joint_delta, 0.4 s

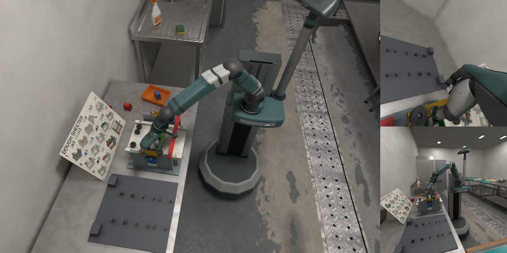R joints 51 32 83 28 -1, 487 -508 224, -1 -1 -100, 64 -77 0, 29, tips 15 16 124, 15 78 126, 7 43 74. Torso joints 645. Base. Camera 1099 -242 1305, -59 -7 -80, -14 99 2

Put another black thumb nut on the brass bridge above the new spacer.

R580572398532501499t500501500m500500500 B500500500
